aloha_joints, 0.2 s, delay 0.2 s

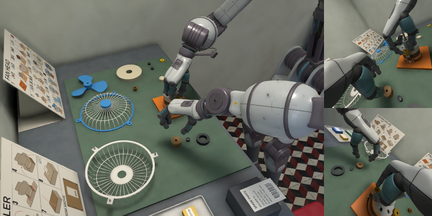R joints 29 31 -36 123 20 -83 30, 559 -76 108, -1 0 -100, 95 31 -1, 11, tips 21 34 153, 24 76 155, 9 54 93. L joints 89 50 -109 110 35 -23 46, 632 72 103, 14 -15 -98, -65 73 -21, 44, tips 21 -26 153, 34 -90 154, 9 -90 154. Torso joints 550. Base. Camera 943 701 844, -28 -68 -68, -92 40 -2
[1.560, 0.871, -1.911, 1.926, 0.618, -0.397, 0.795, 0.37, 0.021, -0.026, 0.153, 0.034, -0.090, 0.154, 0.009, -0.090, 0.154, 0.511, 0.533, -0.627, 2.153, 0.357, -1.453, 0.522, 0.09, 0.021, 0.034, 0.153, 0.024, 0.076, 0.155, 0.009, 0.054, 0.093, 0.550, 0.000, 0.000, 0.000]

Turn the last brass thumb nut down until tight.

[1.563, 0.872, -1.911, 1.927, 0.620, -0.397, 0.794, 0.37, 0.021, -0.026, 0.153, 0.034, -0.090, 0.154, 0.009, -0.090, 0.154, 0.476, 0.365, -0.633, 2.151, -0.028, -1.740, 0.904, 0.00, 0.024, 0.062, 0.145, 0.028, 0.052, 0.146, 0.009, 0.054, 0.087, 0.549, 0.000, 0.000, 0.000]
